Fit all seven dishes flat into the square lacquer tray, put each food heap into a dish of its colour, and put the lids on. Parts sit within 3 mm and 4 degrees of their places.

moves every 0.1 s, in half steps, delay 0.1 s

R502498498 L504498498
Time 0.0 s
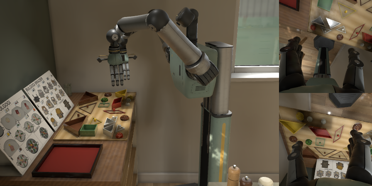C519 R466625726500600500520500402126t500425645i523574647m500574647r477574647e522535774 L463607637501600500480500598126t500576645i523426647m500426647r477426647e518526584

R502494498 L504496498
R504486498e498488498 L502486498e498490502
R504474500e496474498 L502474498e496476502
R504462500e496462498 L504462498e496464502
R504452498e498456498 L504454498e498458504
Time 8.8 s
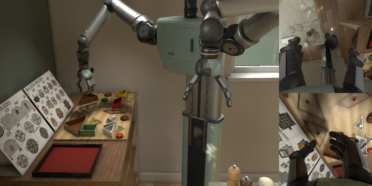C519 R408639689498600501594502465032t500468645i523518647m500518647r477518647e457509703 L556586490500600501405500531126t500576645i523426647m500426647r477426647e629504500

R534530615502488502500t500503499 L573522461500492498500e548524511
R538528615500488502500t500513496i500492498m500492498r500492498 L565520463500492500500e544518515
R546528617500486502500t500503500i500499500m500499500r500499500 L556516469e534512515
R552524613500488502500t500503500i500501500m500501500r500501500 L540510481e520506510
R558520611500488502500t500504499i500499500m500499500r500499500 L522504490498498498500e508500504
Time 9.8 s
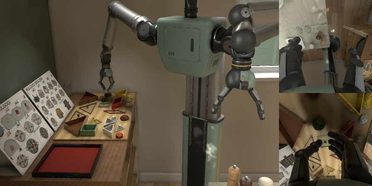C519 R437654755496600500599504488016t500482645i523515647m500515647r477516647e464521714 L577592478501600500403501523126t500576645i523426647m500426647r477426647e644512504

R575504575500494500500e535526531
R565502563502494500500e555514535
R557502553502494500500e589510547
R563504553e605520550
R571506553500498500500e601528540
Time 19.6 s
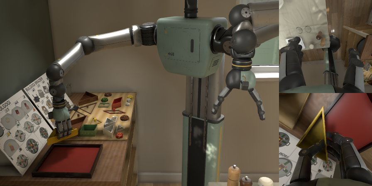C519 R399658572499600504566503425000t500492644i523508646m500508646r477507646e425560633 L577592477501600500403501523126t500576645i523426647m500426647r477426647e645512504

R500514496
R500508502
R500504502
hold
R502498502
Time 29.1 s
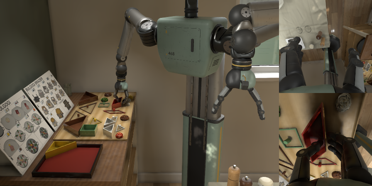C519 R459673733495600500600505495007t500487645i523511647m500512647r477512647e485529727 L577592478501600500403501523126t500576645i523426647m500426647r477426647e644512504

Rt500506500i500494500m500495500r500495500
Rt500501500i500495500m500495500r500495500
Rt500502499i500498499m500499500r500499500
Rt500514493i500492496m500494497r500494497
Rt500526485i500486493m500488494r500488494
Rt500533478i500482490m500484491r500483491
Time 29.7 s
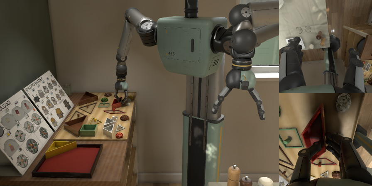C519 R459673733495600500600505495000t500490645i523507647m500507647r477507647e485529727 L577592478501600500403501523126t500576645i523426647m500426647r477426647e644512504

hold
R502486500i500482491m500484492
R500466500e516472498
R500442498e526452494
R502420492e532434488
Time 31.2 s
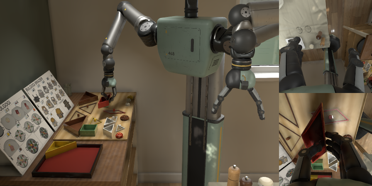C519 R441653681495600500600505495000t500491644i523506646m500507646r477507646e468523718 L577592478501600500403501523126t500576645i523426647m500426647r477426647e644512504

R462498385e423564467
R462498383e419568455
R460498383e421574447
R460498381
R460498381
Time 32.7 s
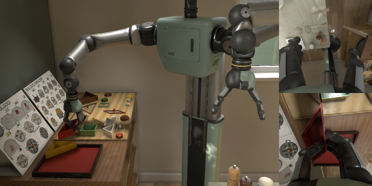C519 R409654585497600500600503493000t500491644i523506646m500507646r477507646e424559653 L577592478501600500403501523126t500576645i523426647m500426647r477426647e645512504

R462498387500502502500e514504368
R464500393
R467504405
R475510428
R483516452
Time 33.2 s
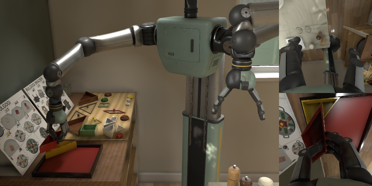C519 R398654554498600500600503492000t500491644i523506646m500507646r477507646e428559617 L577592477501600500403501523126t500576645i523426647m500426647r477426647e645512504

R490518474
R496516490
R500512500
R500506502500500502500
R502502502
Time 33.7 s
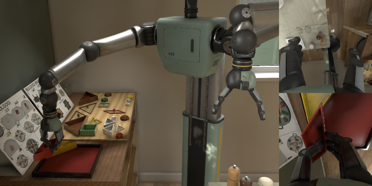C519 R395660546497600500600503492000t500491644i523506646m500507646r477507646e435563604 L577592478500600500403500523126t500576645i523426647m500426647r477426647e645513504

hold
R502498504
hold
hold
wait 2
R502496506
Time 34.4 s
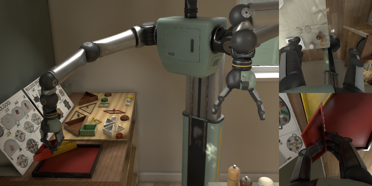C519 R395660546497600500600503492000t500491644i523506646m500507646r477507646e435563604 L577592478501600500403500523126t500576645i523426647m500426647r477426647e645513504

hold
hold
hold
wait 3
R504506504500502496500
R504516504498502492500
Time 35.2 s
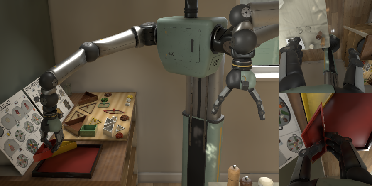C519 R395660546497600500600503492000t500491644i523506646m500507646r477507646e434563605 L577592478501600500403500523126t500576645i523426647m500426647r477426647e645513504

R502524504498502494500
R502526502
R504528502500500498500
R502526504
R502524504
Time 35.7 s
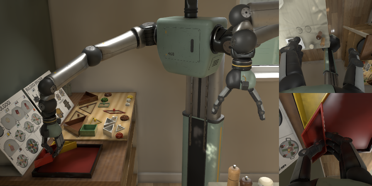C519 R395667546502600499599498490000t500491644i523506646m500507646r477507646e439567599 L577592478501600500403501523126t500576645i523426647m500426647r477426647e645513504

R502520504
R502514504
R504508506
R504502506
hold
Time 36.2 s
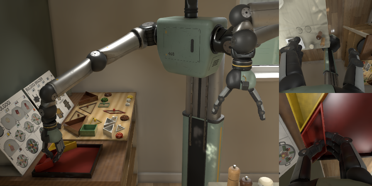C519 R395673546502600500599498490000t500491644i523506646m500507646r477507646e444572593 L577593477501600500403500523126t500576645i523426647m500426647r477426647e645513504

R504498504
R504498504e500498500
Rt500530481r500481490e496496504
hold
hold
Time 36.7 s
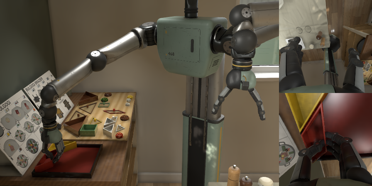C519 R395673546502600499599498490000t500491644i523507647m500507646r477507646e444572593 L577592478500600500403500523126t500576645i523426647m500426647r477426647e645512504

hold
hold
R506496508
hold
hold
hold
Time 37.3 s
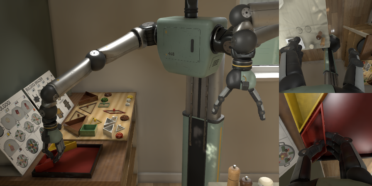C519 R396673546502600500599498490000t500491644i523507647m500507646r477507646e443571595 L577593478500600500403500523126t500576645i523426647m500426647r477426647e645513504

hold
R504496508
R502496510498498500500
hold
R502500506500500500500
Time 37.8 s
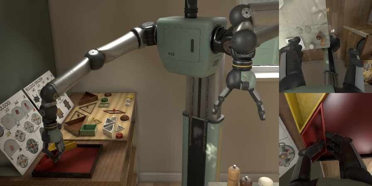C519 R395673547502600499600498491000t500491644i523507647m500507646r477507646e442571596 L577593477500600500403500523126t500576645i523426647m500426647r477426647e645513504

R504500504
hold
hold
hold
Rt500523487i500486493m500488494r500486493
Rt500508496i500495498m500496498r500495498
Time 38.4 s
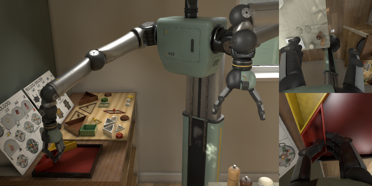C519 R395674547502600499600498491000t500491644i523507647m500507646r477507646e442571595 L577592478500600500403500523126t500576645i523426647m500426647r477426647e645512504

R504496506t500499500i500501500m500501500r500501500
hold
R504494506i500501500m500501500r500501500
R504490506t500500499i500501500m500501500
R502476506t500498500i500503500m500503500r500503500
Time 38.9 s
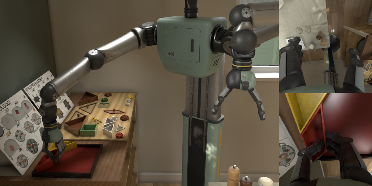C519 R395673547502600499600498491003t500489645i523509647m500509646r477509647e441571597 L577593477501600500403500523126t500576645i523426647m500426647r477426647e645512504

R504460508t500493500i500507500m500506500r500507500
R504440522500502500500t500493500m500506500
R507432544500504500500t500495500
R507446576500506500500t500498500e450478611
R508474606500508500500
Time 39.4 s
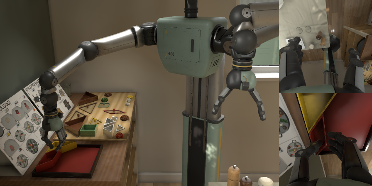C519 R396659553501600499599499489015t500482645i523515647m500515646r477516647e432562610 L577593477500600500403500523126t500576645i523426647m500426647r477426647e645513504

R508490622500510502500m500501500
R510498628500510502500
R510500630500512502500
R512500630500512504500
R510500630502512504500
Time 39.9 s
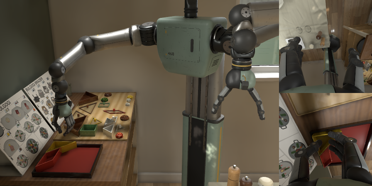C519 R398657591496600500597504478016t500482645i523516647m500516646r477516647e424560655 L577592478501600500403500523126t500576645i523426647m500426647r477426647e645512504

R510500628502514504500
R510500628502516504500
R510500630502516504500
R510500626502514504500
R508500630502516506500
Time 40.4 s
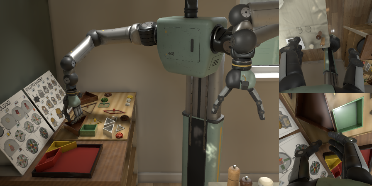C519 R400657627492600503593509464016t500482645i523516647m500516646r477516647e433555685 L577592478501600500403501523126t500576645i523426647m500426647r477426647e645512504

R508500630502516506500
R510500630502516506500
R510500630504516506500
R510500632504518506500
R510498628504516506500e559468559
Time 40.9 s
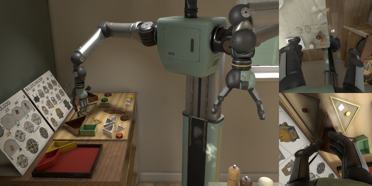C519 R402657662486599508585516451016t500482645i523516647m500516646r477516647e448545706 L577592478501600500403501523126t500576645i523426647m500426647r477426647e645512504

R510498628504516506500e557474551
R508500630502516506500e555470543
R508500632504516506500e553470537
R510500630504514504500e546474529
R508500626504514504500e540480523
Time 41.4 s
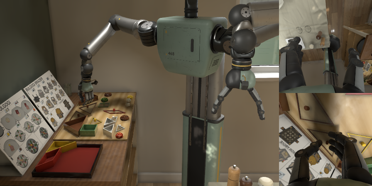C519 R404658698483598513576522439016t500482645i523516647m500516646r477516647e463537718 L577592478501600500403501523126t500576645i523426647m500426647r477426647e644512504

R508500630504514504500e538484521
R508498630504512504500e534484517
R510498630504512504500e528490514
R508500628504512504500
R506504618502508504500
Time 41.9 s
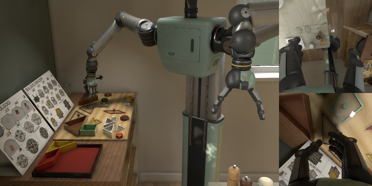C519 R406658734482596519568526431016t500482645i523516647m500516646r477516647e471534722 L577592478501600500403501523126t500576645i523426647m500426647r477426647e644512504

R508508604502506504500
R507514580502506502500
R503518552502504502500
R502518530
R502516512
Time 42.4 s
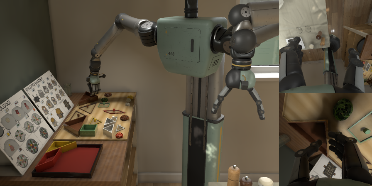C519 R407662753481596521564528429016t500482645i523516647m500516646r477516647e470538722 L577592478501600500403501523126t500576645i523426647m500426647r477426647e644512504

R504510504
R504506500
hold
hold
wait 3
R500498498
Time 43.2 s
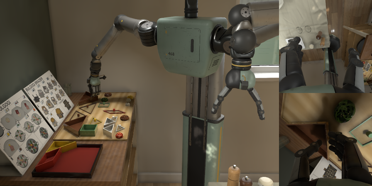C519 R407664754481596521564529429016t500482645i523516647m500516646r477516647e469539721 L577592478501600500403501523126t500576645i523426647m500426647r477426647e644512504

R500498496
hold
hold
hold
R494506498e496514500
R488516496502500502500
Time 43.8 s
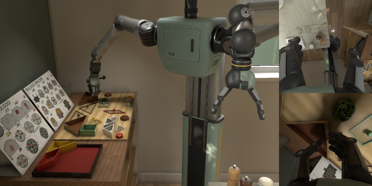C519 R407664753481596521564529429016t500482645i523516647m500516646r477516647e468539721 L577592478501600500403501523126t500576645i523426647m500426647r477426647e644512504

R488524496
R494528500
R498524500
R502518500
R504512500
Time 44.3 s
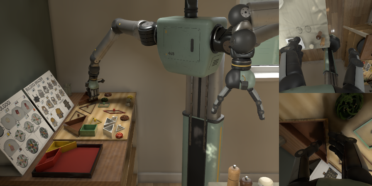C519 R404671752480596522564529429016t500482645i523516647m500516646r477516647e464544719 L577592478501600500403501523126t500576645i523426647m500426647r477426647e644512504

R504506500
hold
hold
R504498502
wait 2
R502498500
Rt500503500i500495500m500497500r500496500
Rt500505500i500494500m500495500r500495500
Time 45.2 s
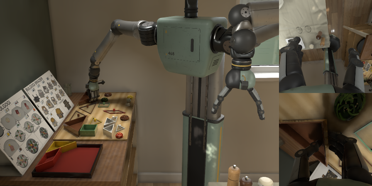C519 R404673752480596522564530429016t500482645i523516647m500516646r477516647e463546719 L577592478501600500403501523126t500576645i523426647m500426647r477426647e644512504

Rt500505500i500494499r500495500
Rt500505500i500494499m500495500r500495500
Rt500505500i500494500m500495500r500495500
Rt500505500m500495500r500495500
Rt500499500i500500499m500495500r500495500
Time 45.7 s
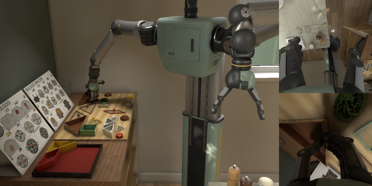C519 R404673752480596522564530429003t500488646i523508648m500508647r477508647e463546719 L577592478501600500403501523126t500576645i523426647m500426647r477426647e644512504

Rt500507497i500495498m500497499r500496498
Rt500519490i500489495m500492496r500490495
Rt500530481i500483492m500486492r500485492
Rt500532479i500482491m500484492r500483491
Ri500482491
hold
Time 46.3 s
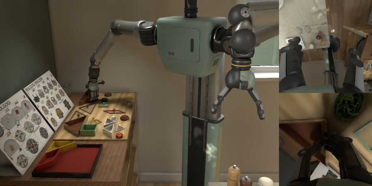C519 R404673752481596522564529429000t500490644i523506646m500506646r477506646e463546719 L577592478501600500403501523126t500576645i523426647m500426647r477426647e644512504

hold
R504476500
R506452500
R508428498
R506412484500496502500
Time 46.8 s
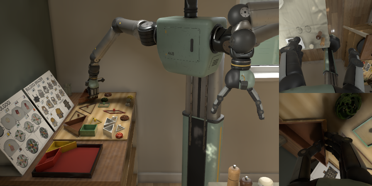C519 R405664752480596522564529429000t500490644i523506646m500506646r477506646e468539721 L577592478501600500403501523126t500576645i523426647m500426647r477426647e644512504

R509426444500490502500e538450513
R512452402500486500500e528464508
R510476380500482500500e514478502
R512490374500480502500e502488498
R514496374500478502500e490496494
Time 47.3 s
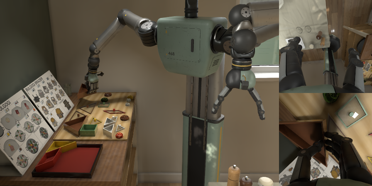C519 R406653730478596519573529438000t500490644i523506646m500506646r477506646e474531723 L577592478501600500403501523126t500576645i523426647m500426647r477426647e644512504

R514498376500476500500e484500492
R514498376500474500500e478508490
R516496378500474500500e474512488
R514496374498472502500e466518485
R514496372498470502500e460520481
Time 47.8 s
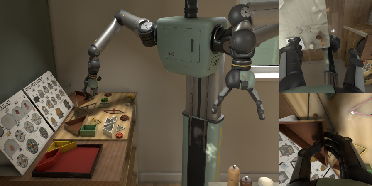C519 R409653695474596513585529457000t500490644i523506646m500506646r477506646e469531721 L577592478501600500403501523126t500576645i523426647m500426647r477426647e644512504

R514496376500470500500e456526477
R514496378500468500500
R512496376500468502500
R514496376500468502500
R514498376500468500500
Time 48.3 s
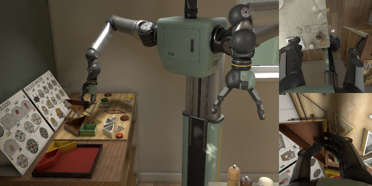C519 R412653660471596505594529484000t500490644i523506646m500506646r477506646e456539713 L577592478501600500403501523126t500576645i523426647m500426647r477426647e644512504

R514496376500468500500
R512496378500468502500
R514496374500466502500
R512496376500468502500
R512496378500470502500
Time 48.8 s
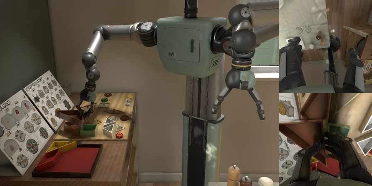C519 R415653625471596496595529514000t500490644i523506646m500506646r477506646e439551696 L577592478501600500403501523126t500576645i523426647m500426647r477426647e645512504

R512496378500470502500e454538403
R514496378500470502500e460532399
R512494374498470502500e468528394
R514496376498472502500e474524396
R512496376500474502500
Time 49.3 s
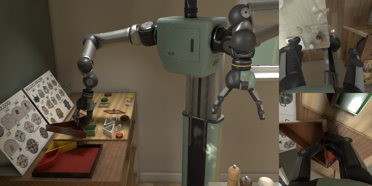C519 R417653590474596488587529540000t500490644i523506646m500506646r477506646e428561670 L577592478501600500403501523126t500576645i523426647m500426647r477426647e645512504

R512496378500476502500
R512496378498478502500
R512498382498480502500
R510502394500484502500
R509506408498488502500
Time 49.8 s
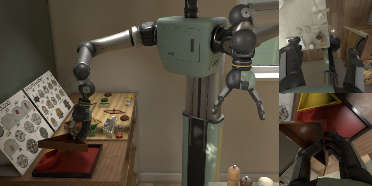C519 R420654555477596483577529558000t500490644i523506646m500506646r477506646e425567640 L577592478501600500403501523126t500576645i523426647m500426647r477426647e645512504

R507512434498492502500
R505518460498494502500
R502516482
R500512496
R500506500
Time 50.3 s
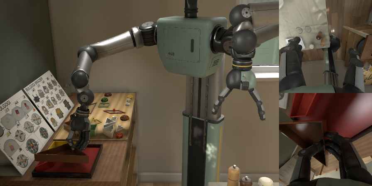C519 R421659541478596482573529562000t500490644i523506646m500506646r477506646e428570625 L577593477500600500403500523126t500576645i523426647m500426647r477426647e645512504

R502504502
hold
hold
Ri500483492m500484492
hold
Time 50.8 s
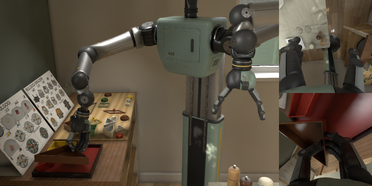C519 R421660541478596481573529562000t500490644i523506646m500506646r477506646e429571625 L577592478501600500403500523126t500576645i523426647m500426647r477426647e645512504

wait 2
R500498504
hold
R500496504
hold
R500496502
hold
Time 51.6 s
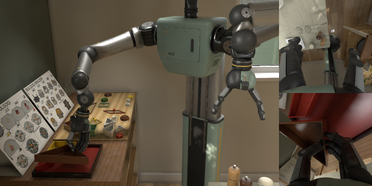C519 R421660542478596481573529562000t500490644i523506646m500506646r477506646e428571625 L577592478501600500403500523126t500576645i523426647m500426647r477426647e645512504

hold
hold
hold
hold
R498508504504500498500
R496518506508500494500
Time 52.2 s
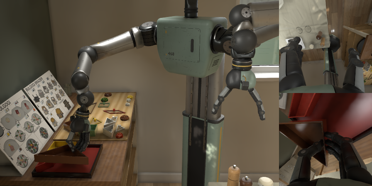C519 R421660542478596482573529562000t500490644i523506646m500506646r477506646e428571625 L577592478501600500403500523126t500576645i523426647m500426647r477426647e645512504

R496524506
R498526504502500498500
R500528504
R502526502
R500522504
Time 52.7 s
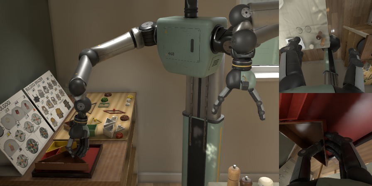C519 R420669542482597486574523563000t500490644i523506646m500506646r477506646e430574622 L577592478501600500403501523126t500576645i523426647m500426647r477426647e645512504

R500522502
R500516504
R502508502
R502502502
R502500502
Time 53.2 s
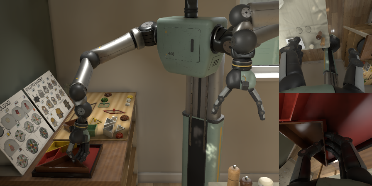C519 R420673542482597486574523563000t500490644i523506646m500506646r477506646e431576621 L577592478500600500403500523126t500576645i523426647m500426647r477426647e645512504

hold
hold
R500500502
hold
hold
R500500502500500500500t500516492i500491496m500491496r500491496
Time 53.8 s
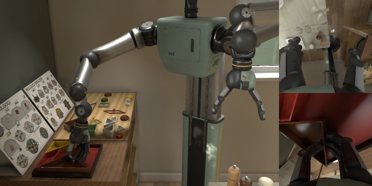C519 R420673542482597486574523563000t500490644i523506646m500506646r477506646e431576621 L577592478500600500403500523126t500576645i523426647m500426647r477426647e645512504

Rt500501500i500499500m500499500r500499500
R500498502t500499500i500501500m500501500r500501500
R500498502 L500498502
R500496502t500500499i500501499m500501499r500501499
R500492502i500501500m500501500r500501500
R500476502t500496499i500505500m500505500r500505500
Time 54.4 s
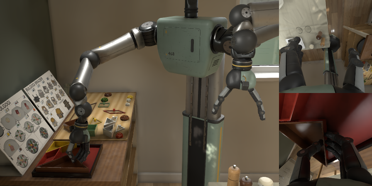C519 R420673542482597486574523563004t500487645i523509646m500508646r477508646e431576621 L577593477501600500403500523126t500576645i523426647m500426647r477426647e645512504

R502460508t500493500i500507500m500507500r500508500
R508446530
R517440558502500498500t500497500r500504500
R525456592504498494500t500500501e477470570
R534478619504498492500t500501500
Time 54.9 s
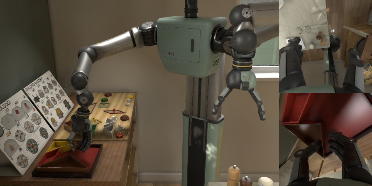C519 R424660554483598487574522564016t500481645i523515646m500515646r477516646e427570633 L577593477500600500403500523126t500576645i523426647m500426647r477426647e645512504

R536494631506500492500
R538500631506500492500
R538500629506500492500
R538500629508498492500
R538500629508498492500
